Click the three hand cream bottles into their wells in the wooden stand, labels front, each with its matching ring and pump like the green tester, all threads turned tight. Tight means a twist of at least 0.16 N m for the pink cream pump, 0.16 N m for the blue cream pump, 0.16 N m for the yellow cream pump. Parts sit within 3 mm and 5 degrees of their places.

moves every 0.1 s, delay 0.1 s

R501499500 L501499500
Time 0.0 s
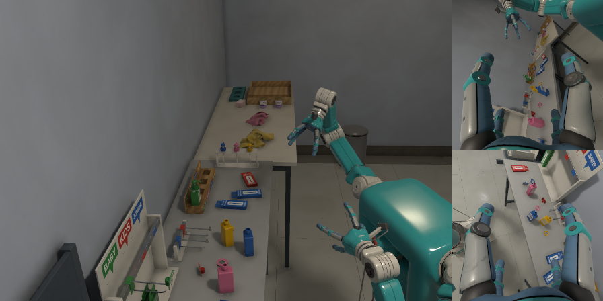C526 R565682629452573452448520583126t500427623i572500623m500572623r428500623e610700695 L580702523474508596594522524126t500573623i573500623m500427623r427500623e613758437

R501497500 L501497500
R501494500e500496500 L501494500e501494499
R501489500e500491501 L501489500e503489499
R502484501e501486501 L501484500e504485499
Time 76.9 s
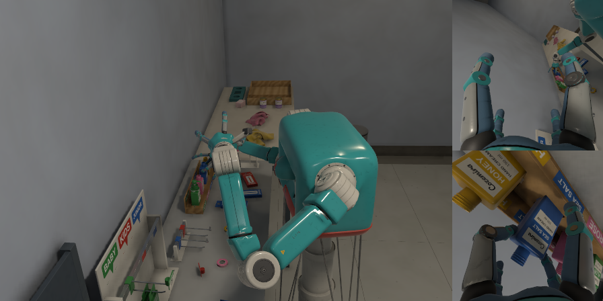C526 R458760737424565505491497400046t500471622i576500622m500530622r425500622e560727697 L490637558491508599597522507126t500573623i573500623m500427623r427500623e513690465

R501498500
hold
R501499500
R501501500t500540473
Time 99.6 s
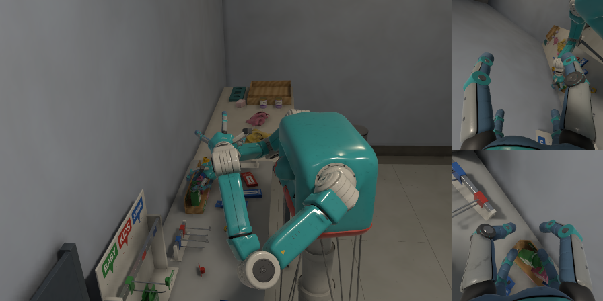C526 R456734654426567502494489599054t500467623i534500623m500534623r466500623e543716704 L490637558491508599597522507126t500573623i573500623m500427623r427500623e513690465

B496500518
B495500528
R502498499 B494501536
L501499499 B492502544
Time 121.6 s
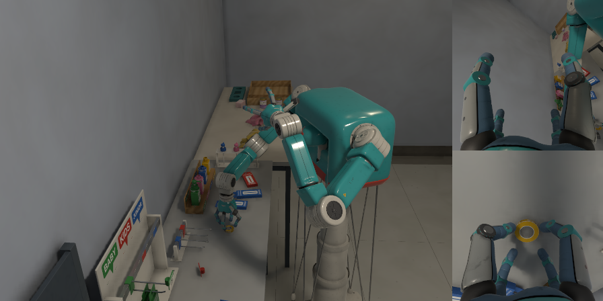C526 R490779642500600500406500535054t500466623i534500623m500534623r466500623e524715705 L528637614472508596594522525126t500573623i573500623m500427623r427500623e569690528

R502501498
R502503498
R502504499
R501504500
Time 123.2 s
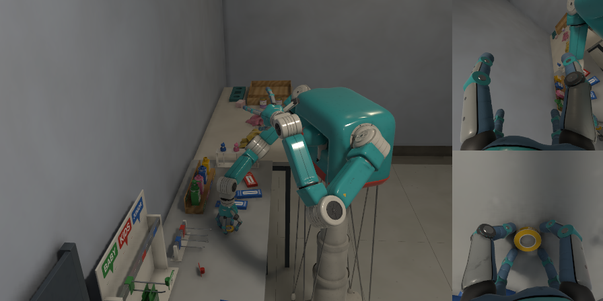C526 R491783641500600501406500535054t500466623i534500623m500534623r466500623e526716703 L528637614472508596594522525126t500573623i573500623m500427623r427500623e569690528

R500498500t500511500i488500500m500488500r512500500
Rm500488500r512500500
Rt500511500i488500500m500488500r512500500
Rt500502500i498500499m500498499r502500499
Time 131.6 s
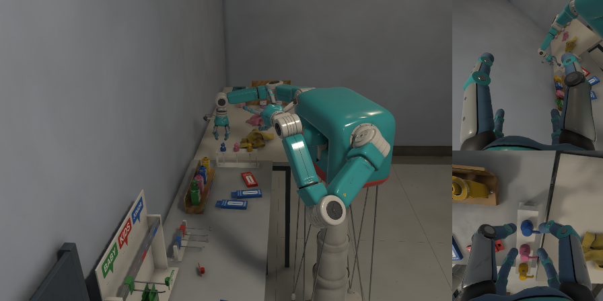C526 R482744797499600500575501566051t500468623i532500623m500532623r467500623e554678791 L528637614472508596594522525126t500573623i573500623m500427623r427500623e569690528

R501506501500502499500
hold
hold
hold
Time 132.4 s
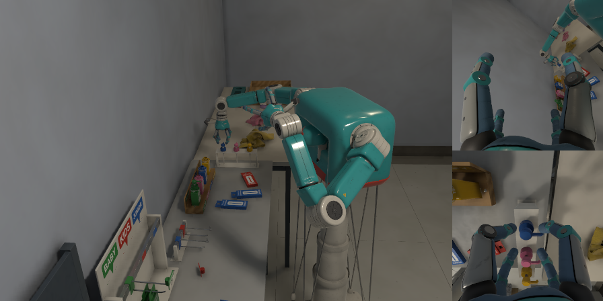C526 R484750797500600500578501563051t500468623i532500623m500532623r467500623e555681790 L528637614472508596594522525126t500573623i573500623m500427623r427500623e569690528

R501517500
R500520500t500503501i496500500m500496500r505500500
R500519500t500511501i488500500m500488500r513500500
R501516500t500511500i488500500m500488500
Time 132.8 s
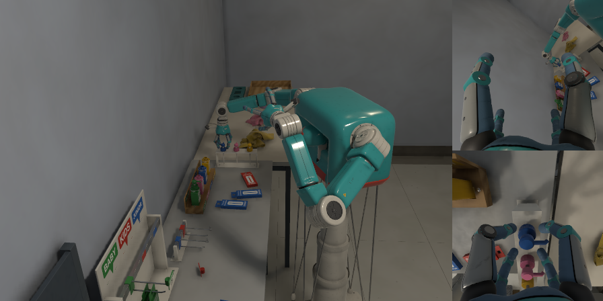C526 R484758797500600500578500562048t500469623i531500623m500531623r469500624e553686788 L528637614472508596594522525126t500573623i573500623m500427623r427500623e569690528

R501509500t500513500i488500500m500488500r513500500
Rt500506499i495500499m500495499r505500499
Rt500505498i494500497m500494497r507500497
Rt500507496i490500495m500491495r510500495
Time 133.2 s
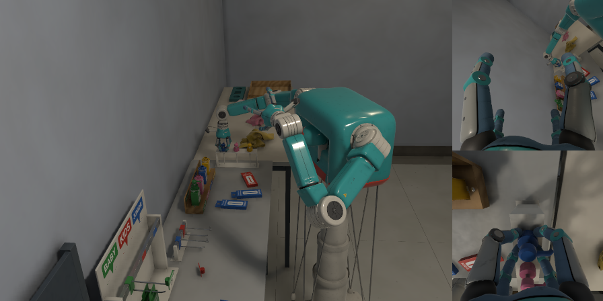C526 R484760796500600500578500562028t500479624i522500624m500521623r480500624e553687788 L529637614472508596594522525126t500573623i573500623m500427623r427500623e569690528

Rm500491496
Rr508500497
Rm500492497
hold
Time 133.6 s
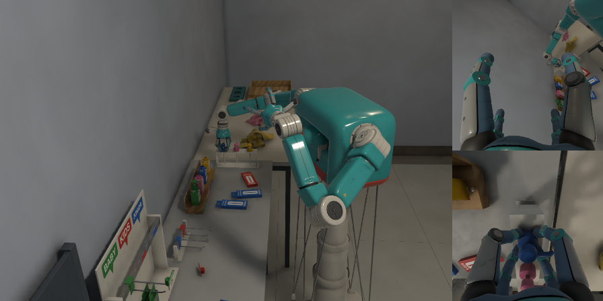C526 R484761796500600500578500562026t500480623i521500623m500520622r481500622e553688788 L529637614472508596594522525126t500573623i573500623m500427623r427500623e569691528

hold
R501489501
R501476501
R501463500
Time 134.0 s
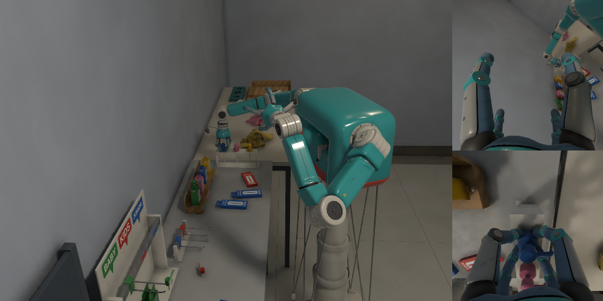C526 R484758797500600500578500562027t500480623i521500623m500520622r481500623e554685789 L528637614472508596594522525126t500573623i573500623m500427623r427500623e569691528

R502456499e504471509
R501455500e504472507
R500457499501497500500e504475505
R499461496503482502500
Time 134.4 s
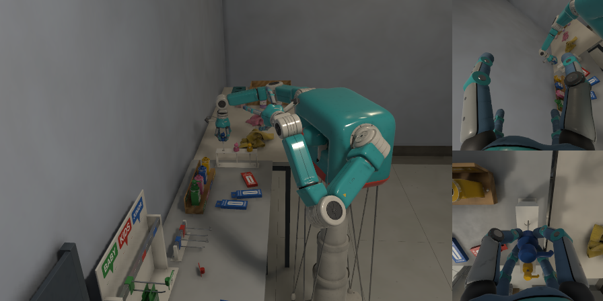C526 R484741797500600500578500563027t500480623i521500623m500520622r481500623e556674792 L528637614472508596594522525126t500573623i573500623m500427623r427500623e569690528

R498465491505467504500
R495469486507457506500
R493473481509453506500
R492478478511452505500
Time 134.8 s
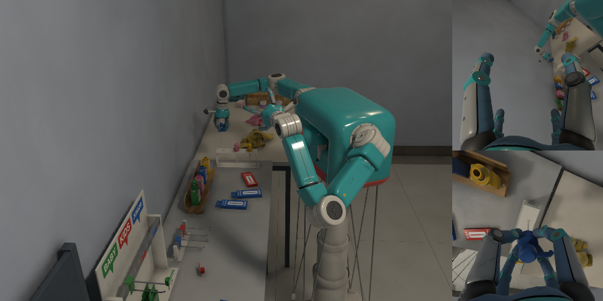C526 R482727792491599506538498592027t500480623i521500623m500520622r481500623e559664794 L528637614472508596594522525126t500573623i573500623m500427623r427500623e569691528

R491482477513452504500
R491485477513452503500
R491487478513452502500
R492489478514452501500
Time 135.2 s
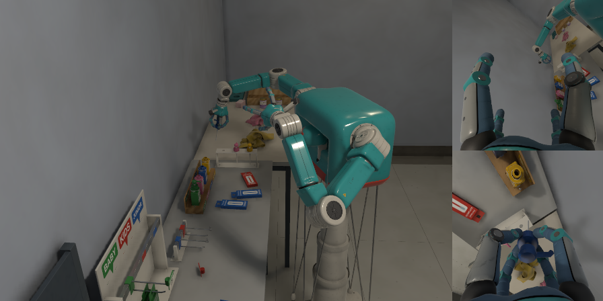C526 R478720782479597512469481593027t500480623i521500623m500520622r481500623e559659794 L528637614472508596594522525126t500573623i573500623m500427623r427500623e569691528

R491490478515451500500
R491491477515451498500
R491493477515451496500
R491494477515451495500
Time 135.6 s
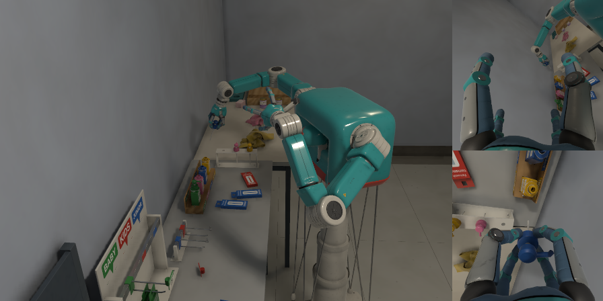C526 R474716773470594514416467543027t500480623i521500623m500520622r481500623e556659792 L528637614472508596594522525126t500573623i573500623m500427623r427500623e569690528

R490494477514451494500
R490495477513451493500
R490497478513451493500
R490498477512451492500m501493498
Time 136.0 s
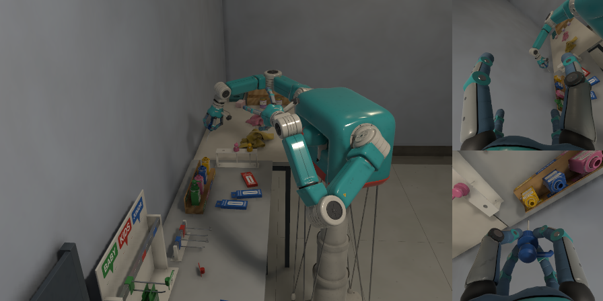C526 R469714762470595510408474470027t500480623i521500623m500520622r481500623e549664790 L528637614472508596594522525126t500573623i573500623m500427623r427500623e569690528

R490499477512451491500
R489500476510451491500m501492498
R489501476509451490500m501492497
R489503475507451490500
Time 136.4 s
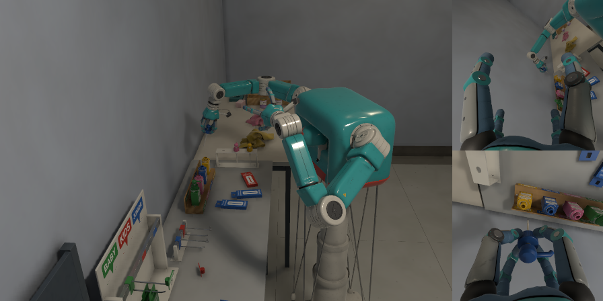C526 R465715752477597505451493413027t500480623i521500623m500520623r480500623e538669784 L528637614472508596594522526126t500573623i573500623m500427623r427500623e569690528

R488505475506452489500
R488509475505452489500
R489513475503453490500m501492497
R491517479502458492500m501492497
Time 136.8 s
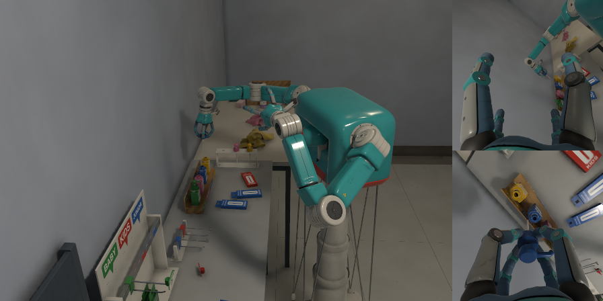C526 R460718741492600502520503402026t500480623i521500623m500520623r480500623e526674773 L528637614472508596594522526126t500573623i573500623m500427623r427500623e569690528

R494518486501465494500m501492497
R497516493500476496500m501492497
R499512497500486498500m501492497
R500507499500494500500m501492497
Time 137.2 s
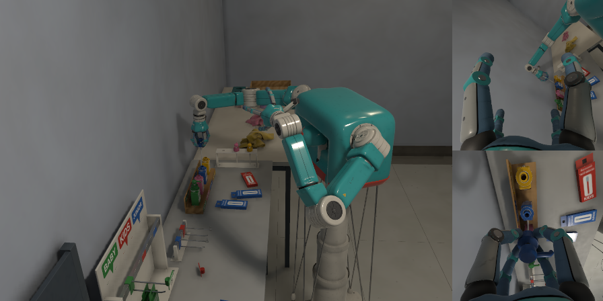C526 R458726735501600500561500420026t500480623i521500623m500520623r480500623e522677768 L528637614472508596594522525126t500573623i573500623m500427623r427500623e569690528

R501504500m501492497
Rm502492497
Rm502492497
Rm502492497
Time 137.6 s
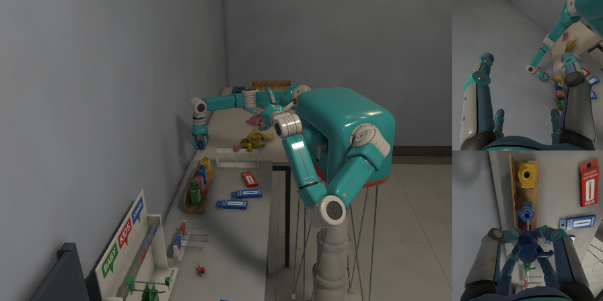C526 R458728735500600500563500422026t500480623i521500623m500520623r480500623e522677768 L528637614472508596594522525126t500573623i573500623m500427623r427500623e569690528

Rm502492497
R501500501m502492497
R500505504m502492497
R500512506m502492497
R500519505m502492497
R500523502m502492497
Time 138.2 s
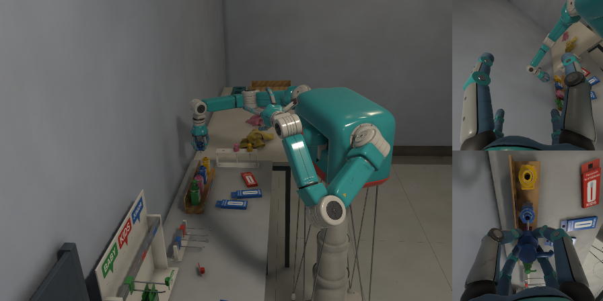C526 R457732737500600500563500422026t500480623i521500623m500520623r480500623e523680768 L528637614472508596594522525126t500573623i573500623m500427623r427500623e569691528

R500529500m502492497
R501532500m502492497
R501527501m502492497
R501518500m502492497
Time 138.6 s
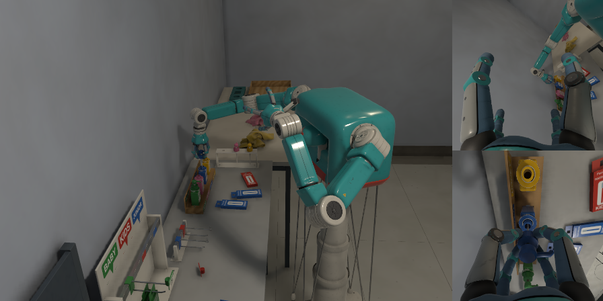C526 R457745737501600500563500422026t500480623i521500623m500520623r480500623e523685766 L528637614472508596594522525126t500573623i573500623m500427623r427500623e569691528

R501510500m502492496
R500505500m502492496
Rm502492496
R501499500m502492497
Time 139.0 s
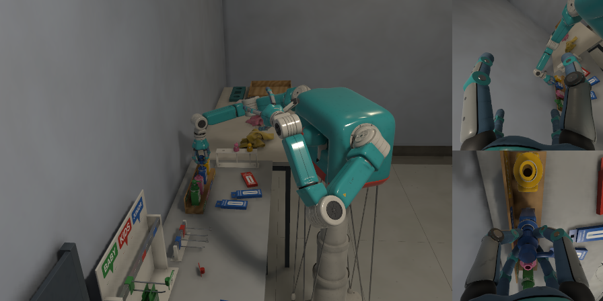C526 R457749737501600500563500422026t500480623i521500623m500520622r480500623e523687765 L528637614472508596594522525126t500573623i573500623m500427623r427500623e569690528

Rm502492497
Rm502492497
Rm502492497
Rm502492497
R501500500m502492497
R501502499500501500500m502492497
R501504499m502492497
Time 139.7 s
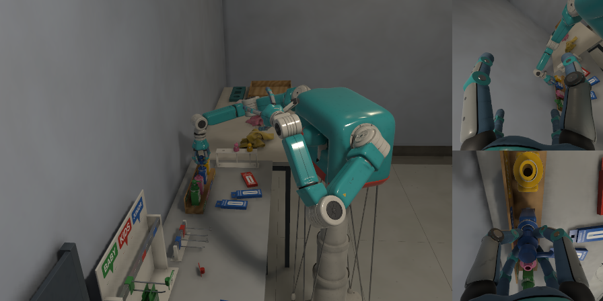C526 R457750737500600500563500422027t500480623i521500623m500520622r480500623e523687765 L528637614472508596594522525126t500573623i573500623m500427623r427500623e569691528

R500505500500501500500m502492497
R500505500500501500500t500507497m502492497
R501504500m502492497
R501504500m502492497
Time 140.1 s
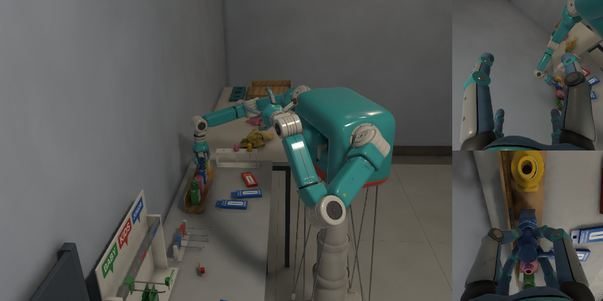C526 R457752737501600500562500421026t500480623i521500623m500520622r480500623e523688764 L528637614472508596594522525126t500573623i573500623m500427623r427500623e569691528

R501504500m502492497
R501505500m502492497
R501505500m502492497
R501504500m502492497
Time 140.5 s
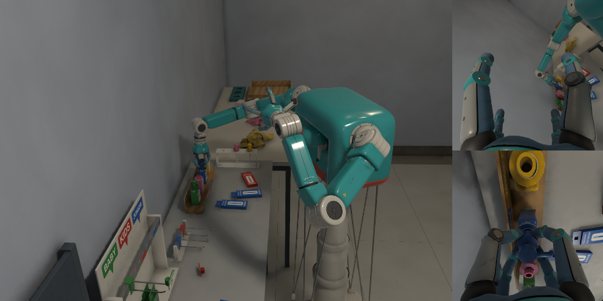C526 R457755737501600500562500421027t500480623i521500623m500520622r480500623e523690764 L528637614472508596594522525126t500573623i573500623m500427623r427500623e569691528

R501504501m502492497
R501498500m502492497
Ri492500497m502492497
Rm502492497
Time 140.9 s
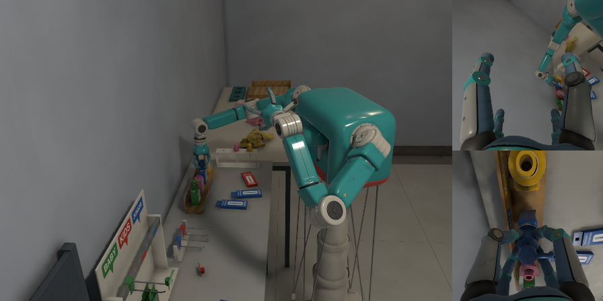C526 R457755736501600500562500421026t500480623i520500622m500520622r480500623e523690764 L528637614472508596594522525126t500573623i573500623m500427623r427500623e569691528

Rm502492497
Rm502492497
Rm502492497
R501499501500511500500t500510495i487500494m502487494r513500494
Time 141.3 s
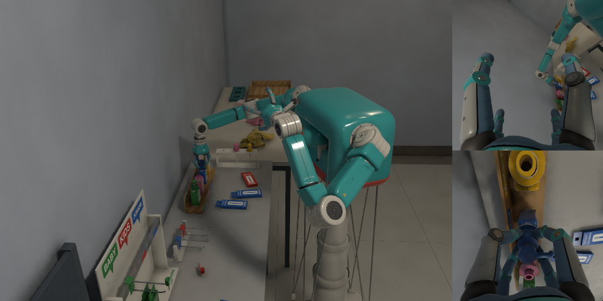C526 R457755736501600500562500421026t500480623i521500622m500520622r480500623e523690764 L528637614472508596594522525126t500573623i573500623m500427623r427500623e569691528

R501499501500532500500t500515492i480500490m502480490r520500490
R501499500500548500500m502479489r521500489
R501499500499554500500m502479489
R501499500499554500500m502480489
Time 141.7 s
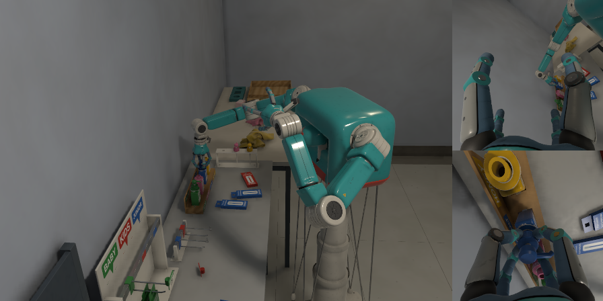C526 R457755737501600501516501401025t500481622i520500622m500520622r481500622e524692763 L528637614472508596594522525126t500573623i573500623m500427623r427500623e569690528

R501499500499554499500m502480489
R501499500500555499500m502480489
R501499500500555500500m503480489
R501499500499555500500m503480489
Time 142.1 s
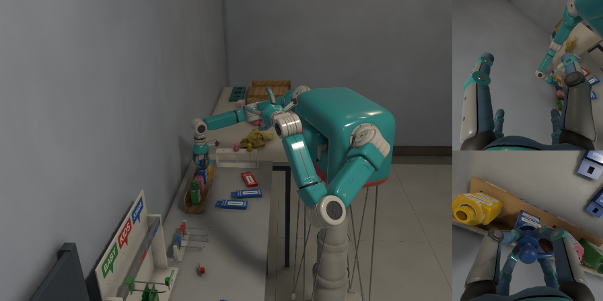C526 R457755737501600501440501420025t500481622i520500622m500520622r481500622e524694762 L528637614472508596594522525126t500573623i573500623m500427623r427500623e569690528

R501499500499555500500m503480489
R501499500500555500500m503480489
R501499500500555500500m503480489
R501499500499555500500m503480489
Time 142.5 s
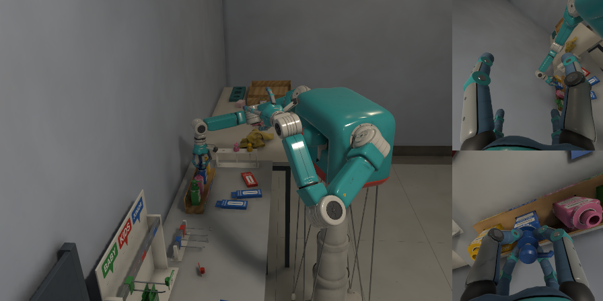C526 R457755737501600501401501489025t500481622i520500622m500520622r481500622e525698760 L528637614472508596594522525126t500573623i573500623m500427623r427500623e569690528

R501499500499555500500m503480489e501505497
R500499500499555500500i480501490m503480489
R500499500500555500500i480501490m503480489
R501499500500555500500i480501490m503480489r520501489
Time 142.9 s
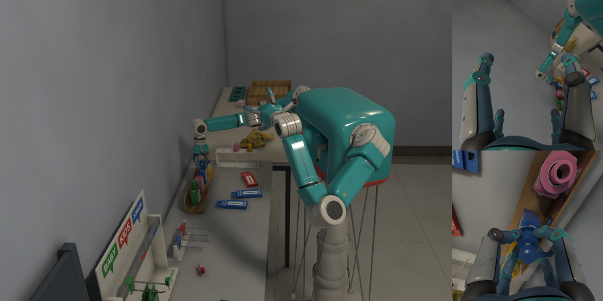C526 R457755737501600500423501564025t500481622i520500622m500519622r481500622e526700758 L528637614472508596594522525126t500573623i573500623m500427623r427500623e569690528

R500499500499554500500i480501490m503480490r520501489
R500499500499554500500i480501490m503480489r520501489
R501499500500555500500m503480489r520501489
R500499500500555500500i480501490m503480489r520501489
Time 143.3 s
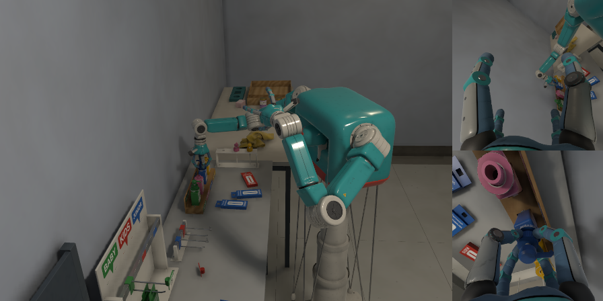C526 R457755736501600500493500600025t500481622i520500622m500519622r481500622e526705755 L528637614472508596594522525126t500573623i573500623m500427623r427500623e569690528

R500499501500555500500i480501490m503480489
R501499501500544500500t500509496i489500495m502489495r512500495
Rt500501500i499500500m500499500r501500500
Rt500499500i501500500m500501500r499500500
